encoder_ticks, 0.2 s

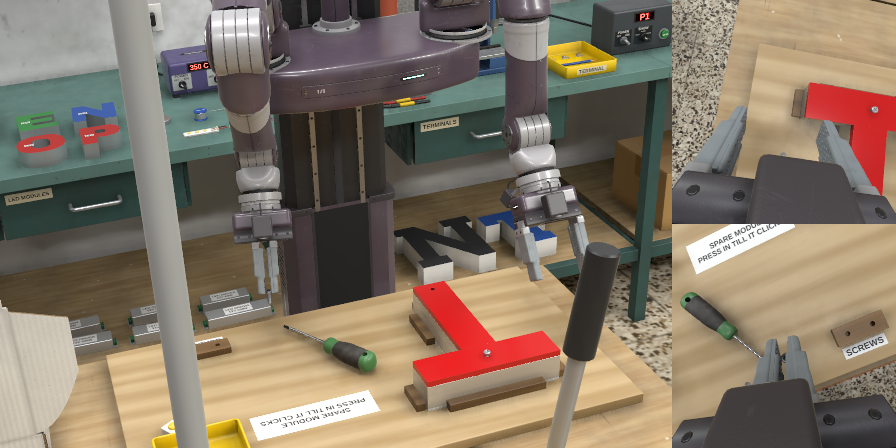R joints 15 63 32 125 -2 -70 -1, 314 -252 988, 48 -11 -87, -23 -97 -1, 10. L joints -2 36 57 82 2 -30 -1, 495 176 1023, 57 0 -82, 0 -100 0, 74. Torso joints 966. Base. Camera 1752 -547 1854, -85 25 -46, 30 95 -5
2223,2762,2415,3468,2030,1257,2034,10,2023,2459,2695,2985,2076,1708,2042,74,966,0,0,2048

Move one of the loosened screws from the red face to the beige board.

2346,2787,2371,3460,2039,1286,2035,0,2023,2452,2694,2990,2077,1710,2041,74,963,0,0,2048
